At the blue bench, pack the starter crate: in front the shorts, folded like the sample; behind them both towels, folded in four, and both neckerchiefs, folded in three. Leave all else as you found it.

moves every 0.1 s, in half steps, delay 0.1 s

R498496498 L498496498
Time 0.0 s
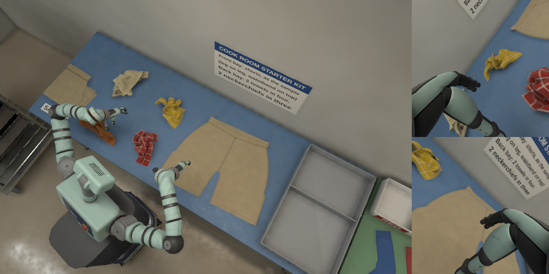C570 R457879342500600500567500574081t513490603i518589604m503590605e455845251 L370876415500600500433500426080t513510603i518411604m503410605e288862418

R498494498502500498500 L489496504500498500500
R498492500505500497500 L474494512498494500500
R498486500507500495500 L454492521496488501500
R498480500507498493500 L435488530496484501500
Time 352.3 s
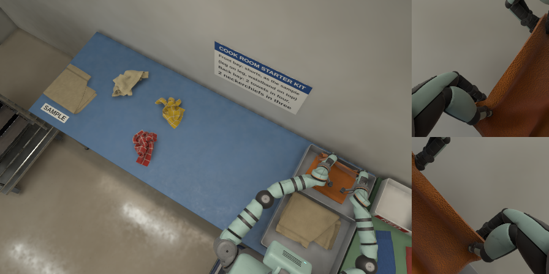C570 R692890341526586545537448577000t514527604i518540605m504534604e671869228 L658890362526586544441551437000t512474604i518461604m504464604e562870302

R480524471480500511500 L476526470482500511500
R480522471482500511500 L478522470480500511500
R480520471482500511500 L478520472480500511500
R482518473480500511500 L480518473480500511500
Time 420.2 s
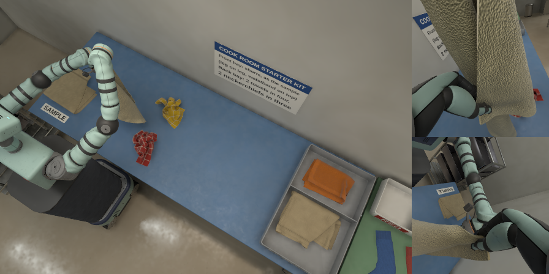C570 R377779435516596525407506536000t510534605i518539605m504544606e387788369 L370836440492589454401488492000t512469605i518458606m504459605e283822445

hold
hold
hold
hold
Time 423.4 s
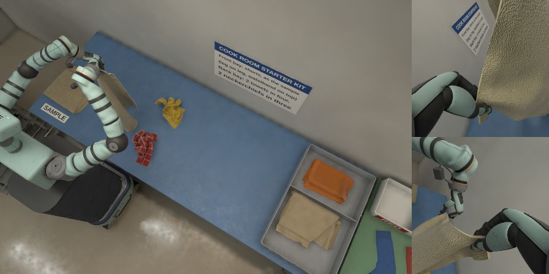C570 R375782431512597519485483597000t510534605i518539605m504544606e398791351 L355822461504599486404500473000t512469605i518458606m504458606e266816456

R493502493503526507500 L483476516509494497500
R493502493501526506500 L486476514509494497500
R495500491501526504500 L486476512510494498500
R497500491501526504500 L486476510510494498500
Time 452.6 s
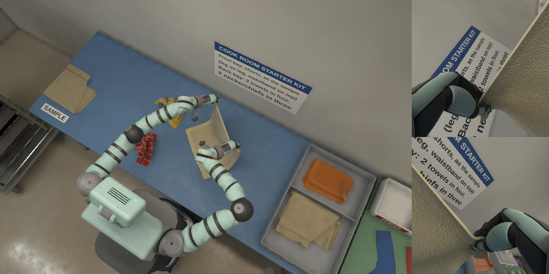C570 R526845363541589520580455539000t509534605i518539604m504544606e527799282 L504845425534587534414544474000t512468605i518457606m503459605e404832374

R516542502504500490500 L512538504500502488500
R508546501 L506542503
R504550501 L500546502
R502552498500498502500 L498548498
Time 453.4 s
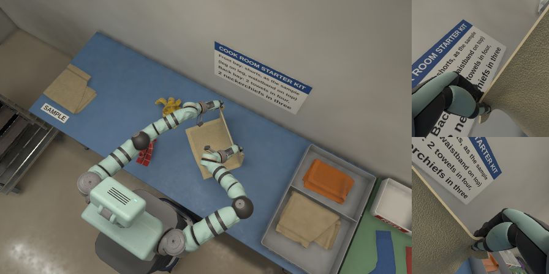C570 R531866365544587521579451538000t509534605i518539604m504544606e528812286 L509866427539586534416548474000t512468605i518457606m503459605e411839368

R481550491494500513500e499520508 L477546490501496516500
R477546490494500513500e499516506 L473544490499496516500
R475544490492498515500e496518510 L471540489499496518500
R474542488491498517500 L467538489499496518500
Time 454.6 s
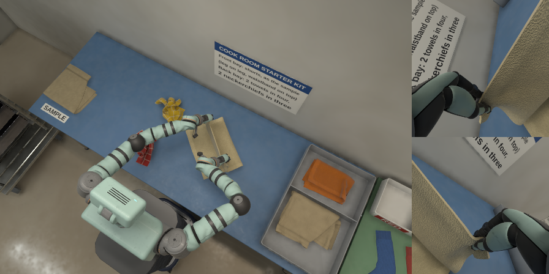C570 R514895359513599506589486543000t509534605i518539604m504544606e527824290 L492896420501594535407514465000t512468605i518457606m504459605e401853370

R464534484496500510500 L462532486498496510500
R470528487497500508500 L467526489499496508500
R479518491497500506500 L475516492499498508500
R489508494 L485506496
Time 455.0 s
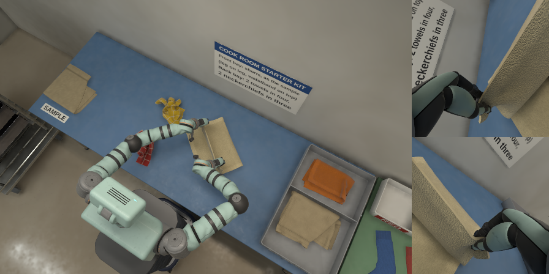C570 R507903356506600503590493544000t509534605i518539604m504544606e525828292 L484903418494594534407507463000t512468605i518457606m504459605e396858371

R494500497500500502500
hold
hold
hold
R494502497500500498500 L492502497500500498500
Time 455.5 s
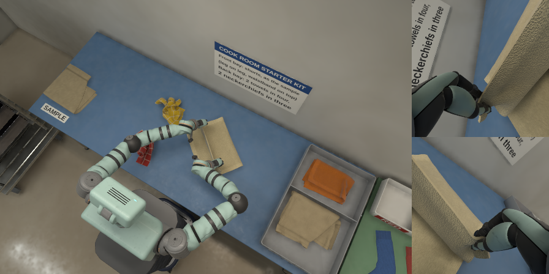C570 R505904355505600502590495543000t509534605i518539604m504544606e525829292 L483905417492594534407505463000t512468605i518457606m504459605e395858371

R489508494501500496500 L485508496
R481514493503500496500 L477514494503500496500
R477518492503498494500 L473518494503502494500
R475520492503498492500 L471520491503502494500
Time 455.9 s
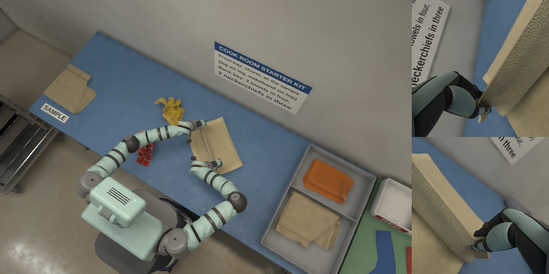C570 R503907355507600503590493543000t509534605i518539604m504544606e524831294 L480907417493594535407507463000t512468605i518457606m504459605e391861371

R475522490503500492500e483516520 L471522491503502494500
R474524488503500494500 L471522491503502492500
R473522490503498494500 L473522492503502492500
R475522490505498491500 L473522490503502492500
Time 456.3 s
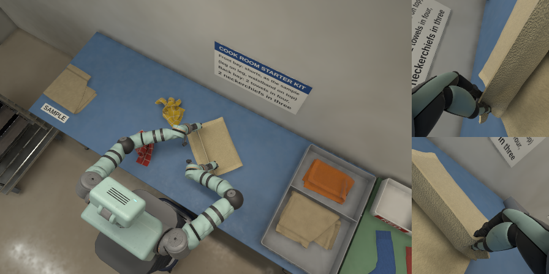C570 R498912353512599506589487544000t509534605i518539604m504544606e520835298 L475912415499593537407512465000t512468605i518457606m503459605e383866371

R475522490506500489500e483546507 L473522490504502490500
R473522490505500491500e488582484 L471522489504504490500
R475522490505500491500e489600466 L473522492504504490500
R481518489504500490500e487582470 L479518493503504492500
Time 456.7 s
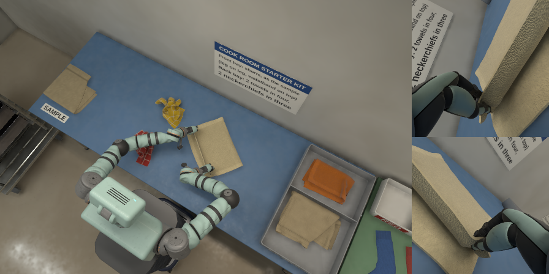C570 R493918352518598509588479544000t509534605i518539604m504544606e517846298 L470918413506592539407519467000t512468605i518457606m503459605e375872370

R487512490503500494500e487556478 L485510494503502494500
R493504493503500496500 L490504496
hold
hold
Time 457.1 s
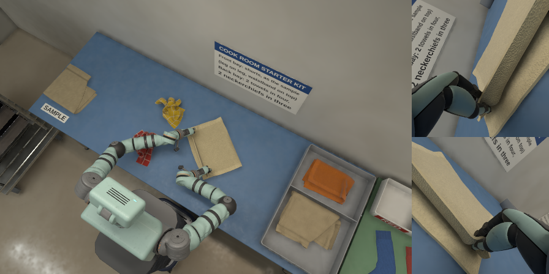C570 R490921350523597511587474543000t509534605i518539604m504544606e515859293 L467921412510591541408524469000t512468605i518457606m503459605e370875369

hold
R500498498
Rt508534482i497482490m500489494 Lt505467482i497522488m501508494
R498498498t505512494i499500499m499503498e499510494 Lt502488494i499503497m500494499
R498498500500498500500t504485500i501522502m500520500e500514490 L498496502t501514500i500480501m499478501
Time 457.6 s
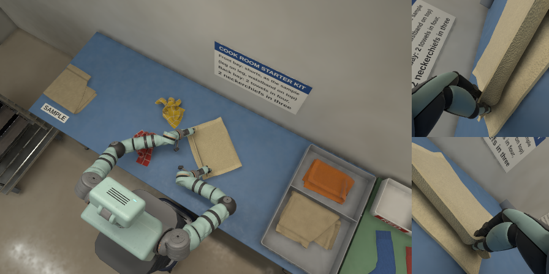C570 R490921350523597512586474543000t509534605i518539605m503544606e515859293 L467921412510591540408524469000t512468605i518457606m504458605e370875369

R500498500500496500500t504474500i501531502m501525500e500512490 Lt501524500i500475500m499474501
R500498500t505470499i499527499m502522499e502510490 L500496502t501528500i499475499m499477500
R498496500500498500500t502482499i499516498m501511499e499510492 Lt500517499i499486498
R498496502502496500500t500494499i499505499e499510492 L498498500t500506499i499495499m500495499
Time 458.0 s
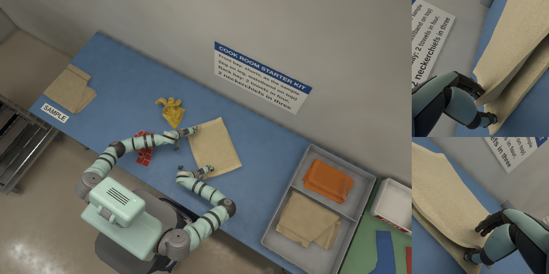C570 R490921351523597512586474545044t513511605i518567606m504569605e515862291 L466921413510591541408524469044t513489605i518432606m503432606e370875369

Re499508492 Lm500499500
R498498500500498500500e499510494 L498498500i500501500
R498496500500498500500e499510494 L498496500
R500496500e499508494 L498496500
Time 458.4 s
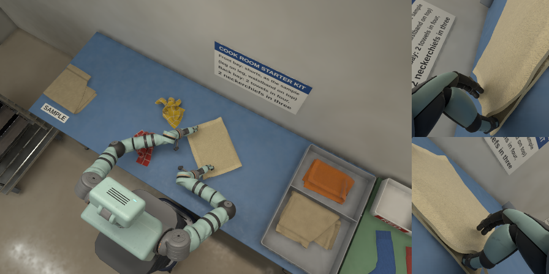C570 R489921351522597513585474547049t513508604i518570605m504570605e515865288 L466921413510591541408524469049t513492604i517430605m503430605e370875369

R500496500
hold
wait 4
R500498498 L502496500
hold
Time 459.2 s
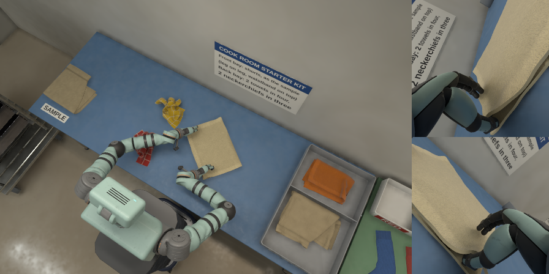C570 R489921352522597513585474547049t513508604i518570605m504570605e514865288 L466921413510591541408524469049t513492604i517430605m503430605e370874369

R500496498
hold
hold
R493496495498496502500 L493498495498500500500
R485496494497494504500e499508492 L485496494496500501500
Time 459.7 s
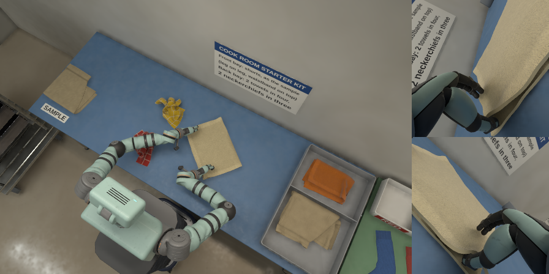C570 R489921351522597513584475547049t513508604i518570605m504570605e515865288 L466921413510591540408524469049t513492604i517430605m503430605e370874369

R479496491497492508500e499518484 L479494493493498505500
R476494488495488509500e501516482 L477494492489496506500
R481492491492486511500e505510483 L479490495487496506500
R487488494492486511500 L483484495487494504500
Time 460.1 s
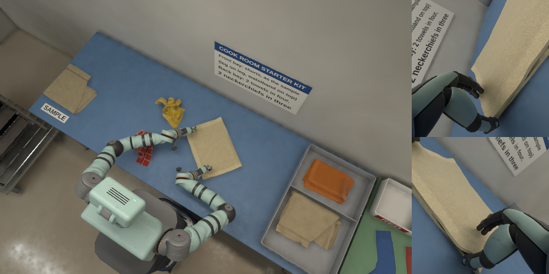C570 R485921350517598511582480553049t513508604i518570605m504570605e515868285 L462921412507593535408519467049t513492604i517430605m503430605e367874370

R489474494493486509500 L488474496485488504500
R492460497493484509500 L490460498481484505500
R496452497492484511500 L490450500481484505500
R496448497492484511500 L492446499483482505500
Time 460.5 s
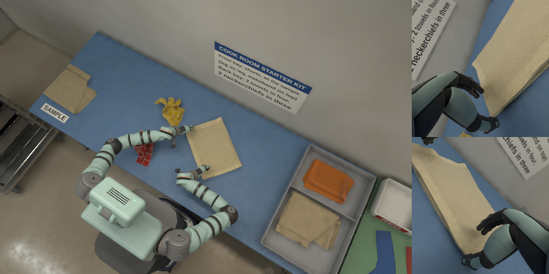C570 R483916349508599506577490563049t513508604i518570605m504570605e518865283 L459916411501597524410512457049t513492604i517430605m503430605e366871373

R499450504495480507500 L492452499486478502500
R505458509495476503500 L492456497488474498500e507484509
R512460516498476502500 L490458496490472496500
R518460525498476502500 L488460496492472497500
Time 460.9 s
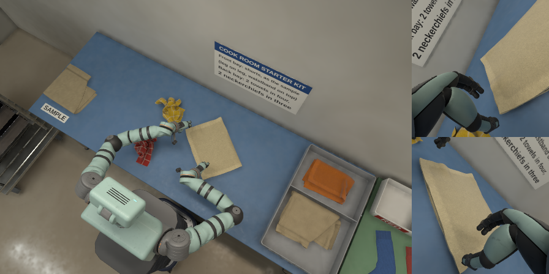C570 R483905350502600502565497576049t513508604i518570605m504570605e524855282 L457905411497599512420505440049t513492604i517430605m503430605e367866375

R525460534498474502500 L488462496492472497500
R530464539500474502500 L490464496492472497500
R534468542500474500500e512466498 L492468497492470497500
R534474544500474500500e508470503 L492474497492470497500
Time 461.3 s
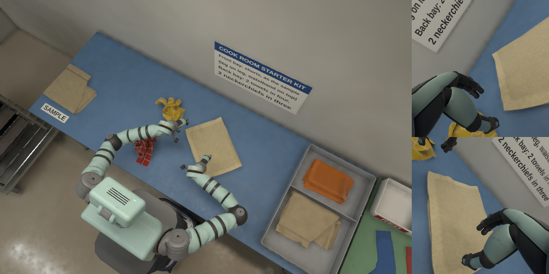C570 R489897358500600501549499587049t513508604i518570605m504570605e528847281 L455897410498600505436503424049t513492604i517430605m503430605e369866376

R532484543498474502500 L492484497492472497500
R529492545500474502500 L494492501494472499500
R527496549502472500500 L497496504498472500500
R524496552502472498500 L501496504500472500500
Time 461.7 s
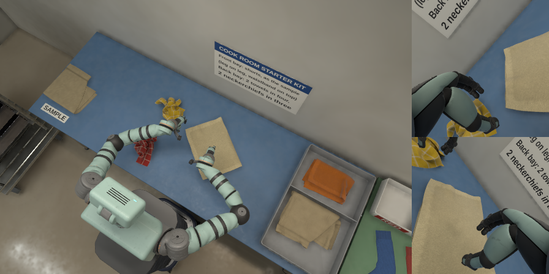C570 R496895368500600500533500595049t513508604i518570605m504570605e528844282 L454895410500600500452500412049t513492604i517430605m503430605e371866375

R524496556500472498500 L503498507500472500500
R523498560500470500500 L505498507502472500500
R524498567502470500500 L507496509502470500500
R522496568502472500500 L507496509500472500500
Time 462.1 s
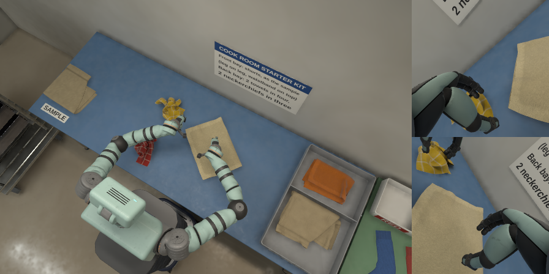C570 R501895381500600500511501599049t513508604i518570605m504570605e525843288 L455895412500600500472500404049t513492604i517430605m503430605e376867373

R516496555500478498500 L505498509500478500500
R510498538500484498500 L505496507502484500500
R505498519
L498496498500498500500
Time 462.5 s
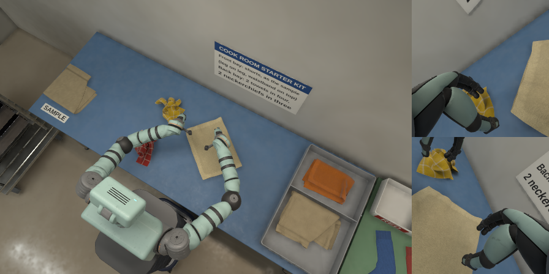C570 R505895393500600500493500600049t513508604i518570605m504570605e518843298 L457895415500600500489500401049t513492604i517430605m503430605e383866372

hold
hold
R498496498
R498496500
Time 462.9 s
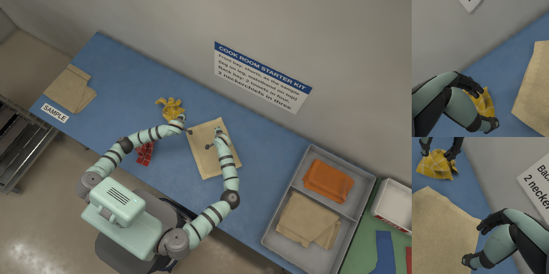C570 R506895394500600500493500600049t513508604i518570605m504570605e518844298 L457895415500600500490500400049t513492604i517430605m503430605e383866372

Re499502504 L498496498e503500507
L498494498e503506507
R498494498e506510503 Le505512507
Re508510503 Le507514507
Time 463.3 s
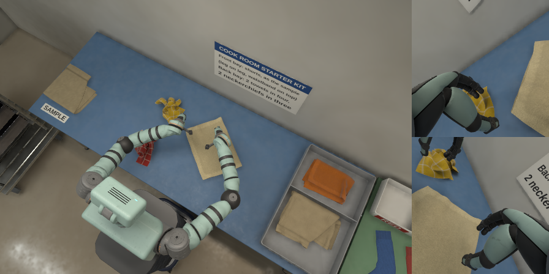C570 R506895394500600500493500600049t513508604i518570605m504570605e518844298 L457894414500600500490500400049t513492604i517430605m503430605e383867372

Re508512503 Le507518507
Re510514504 Le509522507
Re512516504 L498494498e511524510
Re514518504 Le513528510
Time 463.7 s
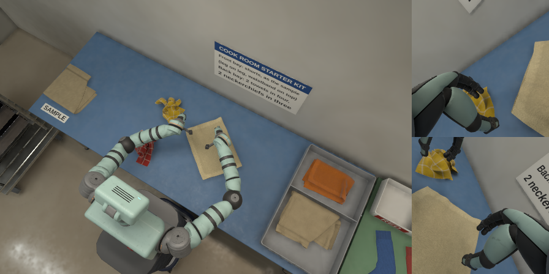C570 R506894394500600500493500600049t513508604i518570605m504570605e521846298 L457894414500600500490500400049t513492604i517430605m503430605e384871374

R498494498e514520504 Le513532510
Re515520506 Le517534511
R498494498e515522506 L498494498e519536511
Re515522508 Le520538511
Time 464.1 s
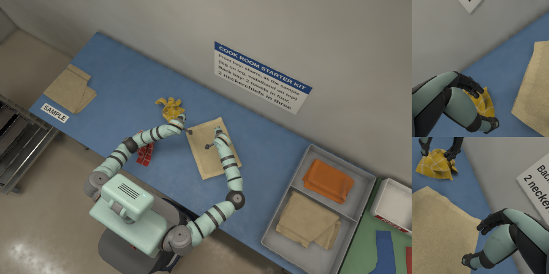C570 R506894394500600500493500600049t513508604i518570605m504570605e524850299 L457894415500600500490500400049t513492604i517430605m503430605e386879376

Re515522508 Le522538512
R498494498e515524508 Le525540510
Re515524510 L498494498e529542507
Re515524510 Le529538511
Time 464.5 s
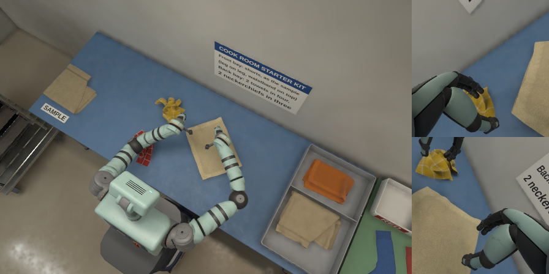C570 R506894394500600500493500600049t513508604i518570605m504570605e528855300 L457894415500600500490500400049t513492604i517430605m503430605e391888378

Re513524510 L501494496e509512536
Re513526510 L499494496502500500500e482482562
Re512526512 Le473468567
Re512526512 Le479468557
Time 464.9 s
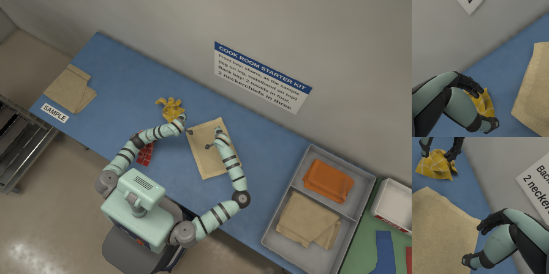C570 R506894394500600500493500600049t513508604i518570605m504570605e532860302 L457894415500600501490501401049t513492604i517430605m503430605e393891386

Re512526514 L496494497498500500500e487472546
R498496498e510526514 L496496497e492480539
Re510526514 Le495486534
R498498498e510528516 Le500488528
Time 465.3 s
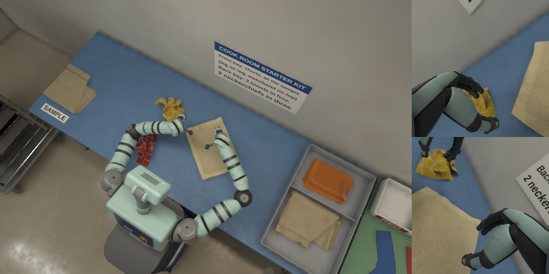C570 R506894394500600500493500600049t513508604i518570605m504570605e535866304 L457894415500600501490501401049t513492604i517430605m503430605e388884397

Re508526515 Le503492523
Re506522513 L498496498e503498517
Re504518511 Le504502511
R498498498e502516510 L499498496e505506507
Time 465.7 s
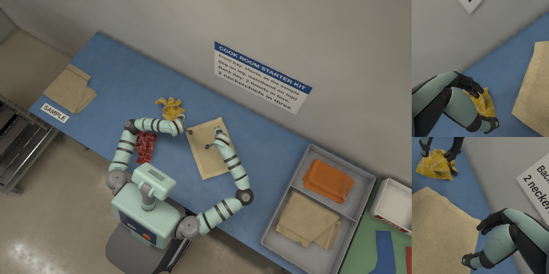C570 R506894394500600500493500600049t513508604i518570605m504570605e537870306 L457894415500600501490500401049t513492604i517430605m503430605e387880403

R498500498e503516509 Le505508505
Re501514508 L498500498
R498502500
R498500500
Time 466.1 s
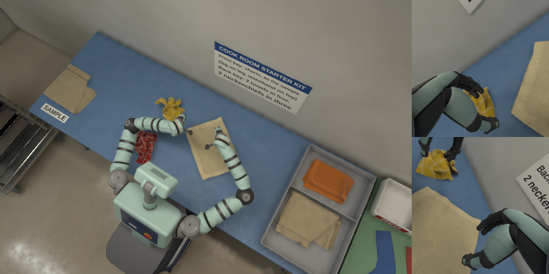C570 R506894394500600500493500600049t513508604i518570605m504570605e538873307 L457894415500600500490500401049t513492604i517430605m503430605e387879404

hold
hold
hold
hold
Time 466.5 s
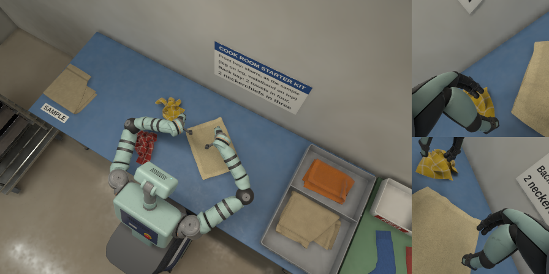C570 R506894394500600500493500600049t513508604i518570605m504570605e538873307 L457894414500600500490500401049t513492604i517430605m503430605e387879404

hold
Le498492502
Le490472500
Le486460498
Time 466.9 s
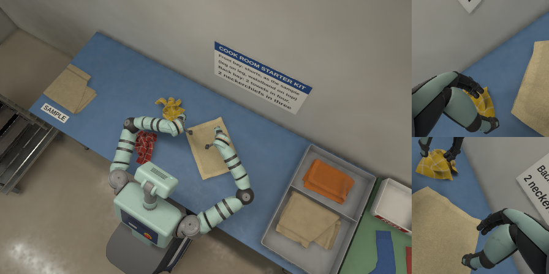C570 R506895394500600500493500600049t513508604i518570605m504570605e538873307 L457895414500600500490500401049t513492604i517430605m503430605e386878405

Le485452496
Le485452494
Le489458492
hold
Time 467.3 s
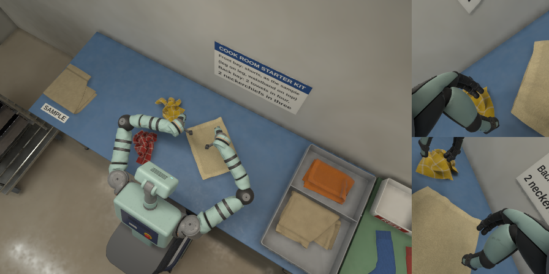C570 R506894394500600500493500600049t513508604i518570605m504570605e538873307 L457895415500600501490501401049t513492604i517430605m503430605e382867404

hold
hold
R496502514500498498500t500502500 L502502500498498500500t500498500i500501500
R493506531498494498500t500508500i500496500m500498500 L506510503496494497500t500492500i500505500m500503500
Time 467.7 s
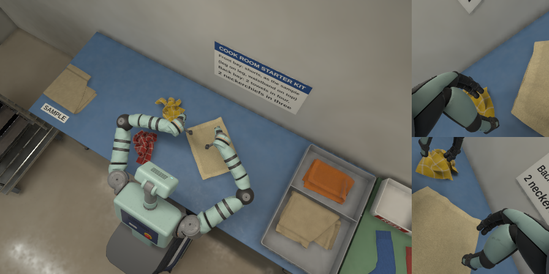C570 R505895395501600500492500600049t513509604i518570605m504570605e537873309 L457895415500600500490500400049t513492604i517430605m503430605e382864403

R492510549499492496500t500502500i500498500 L509518505496492497500t500497500i500502500m500502500
R490516561499492494500t500507500i500496500m500497500 L513522508496492497500t500491500i500506500m500503500
R488518563497490491500t500498500i500499500 L515524508495490495500t500502500i500499500m500501500
R489520559497490491500i500501500 L513526506495490495500
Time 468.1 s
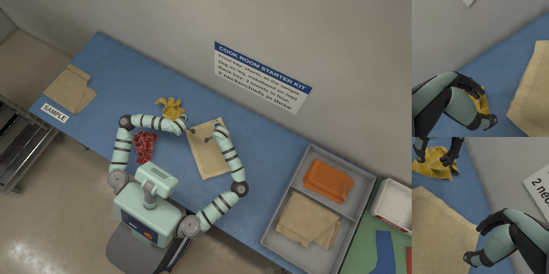C570 R504898406504600498487502599041t513514604i518567605m504568605e532875317 L460899416502600497496497400039t513485604i517435605m503432605e384865403

R489522555499490492500i500501500 L512526504497490495500
R492522549501490492500 L510524504497490495500
R493522543499490492500 L510524502495490495500
R494524540499490492500 L510526502495490495500
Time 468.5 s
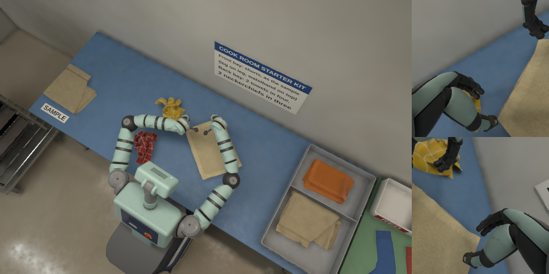C570 R502903419510599497479505598044t512511604i518568605m504567605e522877327 L463906418506600494504493400043t513489604i518432605m503433605e386869403

R495528534499492494500 L508526501496492497500
R498530528499494496500 L506526499496494497500
R498532526497496495500 L507526497496496497500
R498536524497496495500 L507526497498496498500
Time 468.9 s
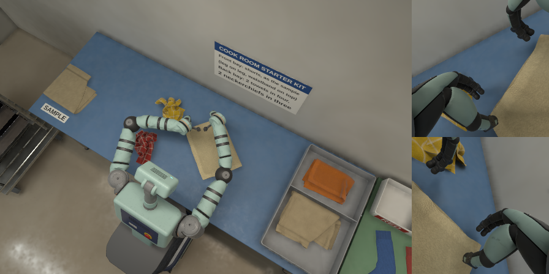C570 R502910426514599495474509596044t512511604i518568605m504567605e512879334 L465912418508599490509490401044t513489604i518432605m503433605e388872404

R498536516497498495500 L505526497498496498500
R499532508499498496500 L505524497496498497500
R498526502 L503522496
R498524498500500500500 L500520498
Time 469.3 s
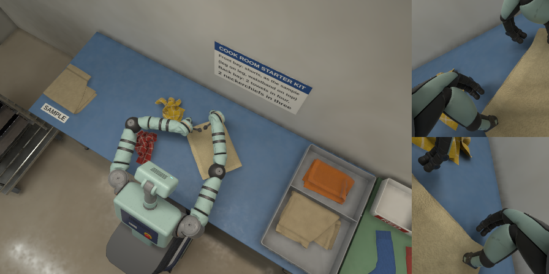C570 R502918431517598493472512595044t512511604i518568605m504567605e504881339 L466918418510599488511487401044t513489604i518432605m503433605e389876404

R501520494 L500518498
R499518494 L499518496
R497512493 L499514496
R497506493 L498508498500498500500
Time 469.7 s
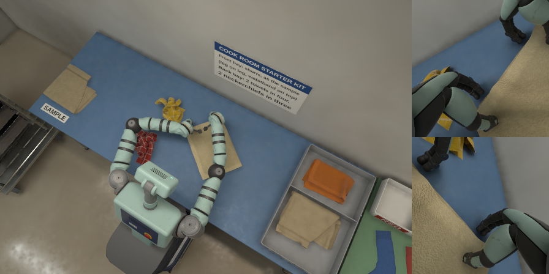C570 R502923431517598493472512595044t512511604i517567605m504567605e503884339 L466923418510599488511487401044t513489604i518432605m503433605e389879404

R499504494
hold
Ri501500500
hold
Rt500503500i501498500m499498500 Lt500497500i500503500m500502500
Rt500505500i501495500m499495500 L500500498t500495500i500505500m500504500
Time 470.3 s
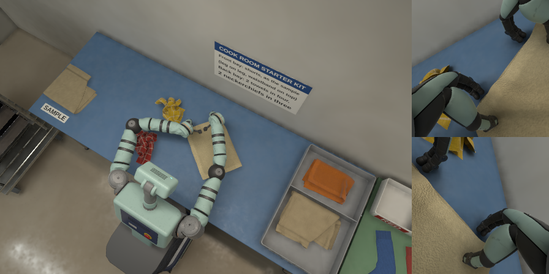C570 R502923431516598493472511595044t512511604i517567605m504567605e503884339 L466924418510599489512487401043t513489604i518432605m503433605e389880404

R499504492 L501500496
Rt500505500m500495500 Lt500495500i500505500m500504500
R502504490t501505500i500495500m500495500 L501498496i500504500m500504501
Rm500495500 L501498496t500496500i500504500
